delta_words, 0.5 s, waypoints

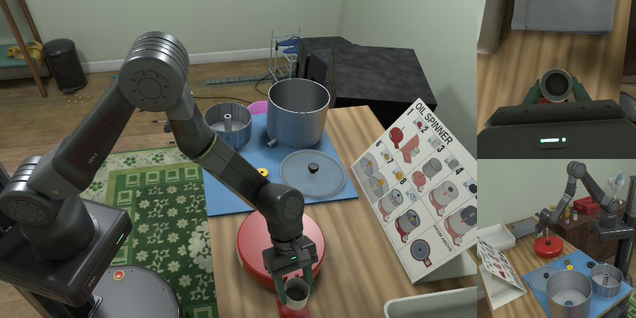R 125 779 367, 18 88 -44, -93 0 -37, 56. Base. Camera 1688, 0 70 72, 100 1 0

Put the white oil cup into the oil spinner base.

R down 38 close 5 B500500500
